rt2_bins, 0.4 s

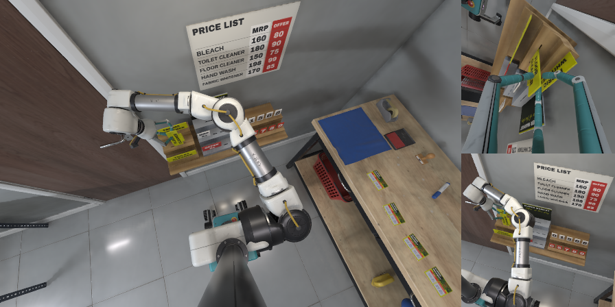R 529 174 194, 27 -31 -91, 96 17 23, 21, tips 0 -17 199, 15 8 199, -14 9 199. Base. Camera 64 -14 955, 36 -9 -93, -24 -97 0

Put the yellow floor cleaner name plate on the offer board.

0 128 128 123 128 128 128 224 128 128 128 128 128 128 128 128 128 128 128 128
